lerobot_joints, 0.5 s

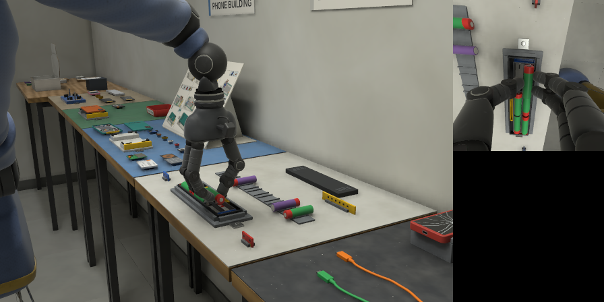R joints 5 132 6 130 -68 37 -36, 478 -489 60, 1 0 -100, -99 10 -1, 13, tips 0 -19 176, 15 16 177, -15 16 178. Torso joints 370. Base. Camera -19 -1338 402, 51 82 -25, 84 -54 -3
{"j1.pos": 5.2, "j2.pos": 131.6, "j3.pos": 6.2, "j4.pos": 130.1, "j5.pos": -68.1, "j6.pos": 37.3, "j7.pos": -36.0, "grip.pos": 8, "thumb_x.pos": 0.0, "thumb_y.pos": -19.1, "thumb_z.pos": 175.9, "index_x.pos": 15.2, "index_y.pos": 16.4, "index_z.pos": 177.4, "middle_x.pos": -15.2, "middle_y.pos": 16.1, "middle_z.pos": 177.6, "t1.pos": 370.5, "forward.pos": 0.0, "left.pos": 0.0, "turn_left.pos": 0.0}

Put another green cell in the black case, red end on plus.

{"j1.pos": 5.0, "j2.pos": 131.2, "j3.pos": 6.2, "j4.pos": 130.6, "j5.pos": -67.8, "j6.pos": 36.8, "j7.pos": -35.5, "grip.pos": 0, "thumb_x.pos": 0.0, "thumb_y.pos": -12.6, "thumb_z.pos": 173.6, "index_x.pos": 15.2, "index_y.pos": 12.5, "index_z.pos": 176.3, "middle_x.pos": -15.2, "middle_y.pos": 11.9, "middle_z.pos": 176.4, "t1.pos": 370.5, "forward.pos": -0.2, "left.pos": 0.2, "turn_left.pos": 0.0}
